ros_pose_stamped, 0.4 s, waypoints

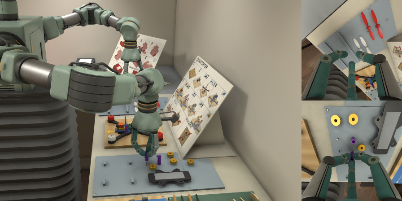R 466 -232 49, 0 0 -100, -49 -87 0, 7, tips 0 -11 146, 11 5 146, -10 5 146. L 448 303 131, 0 0 -100, 100 -5 0, 25, tips 0 21 147, 18 -10 147, -18 -10 146. Base. Camera 364 -1097 572, 12 92 -37, 99 -12 2
right_pose: {position: {x: 0.4657, y: -0.2322, z: 0.0488}, orientation: {x: -0.968, y: 0.252, z: 0.001, w: 0.001}}
right_gripper: {position: 0.0066}
right_thumb: {thumb_x: 0.0000, thumb_y: -0.0110, thumb_z: 0.1459}
right_index: {index_x: 0.0106, index_y: 0.0053, index_z: 0.1459}
right_middle: {middle_x: -0.0097, middle_y: 0.0053, middle_z: 0.1459}
left_pose: {position: {x: 0.4481, y: 0.3033, z: 0.1307}, orientation: {x: 0.724, y: 0.690, z: 0.002, w: 0.000}}
left_gripper: {position: 0.0254}
left_thumb: {thumb_x: 0.0000, thumb_y: 0.0208, thumb_z: 0.1468}
left_index: {index_x: 0.0178, index_y: -0.0104, index_z: 0.1467}
left_middle: {middle_x: -0.0178, middle_y: -0.0104, middle_z: 0.1463}
base: {forward: 0.0000, left: 0.0000, turn_left: 0.000}

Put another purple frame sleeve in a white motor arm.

right_pose: {position: {x: 0.4670, y: -0.0934, z: 0.0968}, orientation: {x: -0.968, y: 0.252, z: 0.001, w: 0.000}}
right_gripper: {position: 0.0000}
right_thumb: {thumb_x: 0.0000, thumb_y: -0.0015, thumb_z: 0.1411}
right_index: {index_x: -0.0026, index_y: -0.0015, index_z: 0.1382}
right_middle: {middle_x: 0.0035, middle_y: -0.0018, middle_z: 0.1381}
left_pose: {position: {x: 0.4482, y: 0.3036, z: 0.1305}, orientation: {x: 0.724, y: 0.690, z: 0.002, w: 0.000}}
left_gripper: {position: 0.0256}
left_thumb: {thumb_x: 0.0000, thumb_y: 0.0205, thumb_z: 0.1466}
left_index: {index_x: 0.0183, index_y: -0.0100, index_z: 0.1460}
left_middle: {middle_x: -0.0180, middle_y: -0.0103, middle_z: 0.1462}
base: {forward: 0.0001, left: 0.0000, turn_left: 0.000}
